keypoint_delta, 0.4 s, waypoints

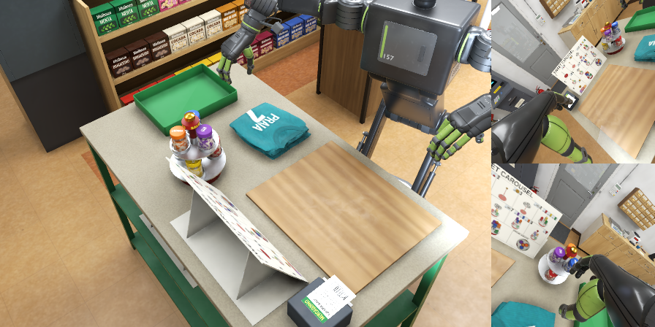R -67 822 1150, -1 100 -1, -86 -1 -51, 60, tips 15 9 125, 24 84 125, 6 84 126, -10 40 66, -21 39 60. L 439 753 748, 1 100 0, 97 -1 23, 96, tips 15 12 123, 21 -106 124, 4 -106 125, -13 -107 122, -28 -104 102. Base. Camera 1955, -4 73 69, 100 6 0

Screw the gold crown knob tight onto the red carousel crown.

done
